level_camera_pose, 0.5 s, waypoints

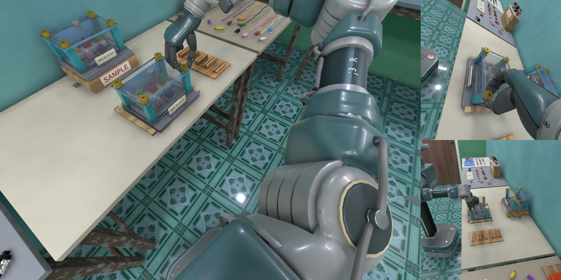R -82 334 495, 0 100 0, -87 0 -50, 18, tips 15 31 124, 23 64 125, 6 64 125, -10 41 57, -21 41 51. Base. Head -41 57. Camera 454, 0 84 54, 100 0 0
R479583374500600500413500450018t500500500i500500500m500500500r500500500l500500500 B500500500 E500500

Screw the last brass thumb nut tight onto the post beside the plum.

R479583374499600500408499540003t501507498i500497499m500497499r500502499
